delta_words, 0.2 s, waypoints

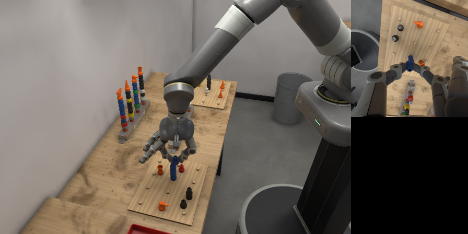R -15 703 713, -5 100 0, -100 -5 8, 13, tips 0 -19 176, 30 112 167, 0 17 178, -30 109 169. Base. Camera 840, -1 60 80, 100 2 0

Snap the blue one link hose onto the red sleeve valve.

R left 1 up 26 away 48 cw 3 close 13t500505498i500502499m500493498r500500500
